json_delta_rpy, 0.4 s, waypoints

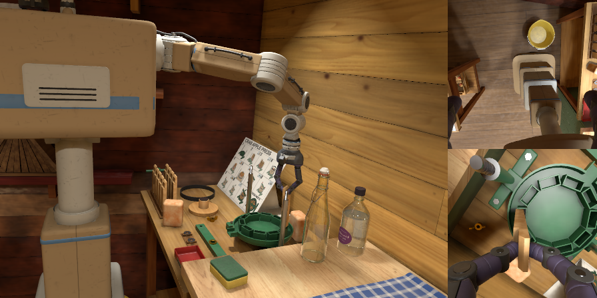R -50 -678 1039, -1 0 -100, 79 61 -1, 3, tips 0 -10 146, 0 10 147. L 390 123 1493, 0 0 -100, 0 -100 0, 126, tips 0 75 146, 0 -74 147. Base. Camera -1060 -62 1476, 91 -34 -25, -33 -94 6

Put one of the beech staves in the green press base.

{"right": {"position": {"x": 2.7, "y": 0.3, "z": -2.4}, "rotation": {"roll": 0.0, "pitch": 0.0, "yaw": 0.1}, "grip": 0.00, "thumb": {"thumb_x": 0.0, "thumb_y": 20.7, "thumb_z": -11.4}, "index": {"index_x": 0.0, "index_y": -30.7, "index_z": -18.7}}, "left": {"position": {"x": 0.2, "y": -0.3, "z": 0.0}, "rotation": {"roll": 0.0, "pitch": -0.1, "yaw": 0.0}}, "base": {"forward": 0.0, "left": -0.1, "turn_left": 0.0}}
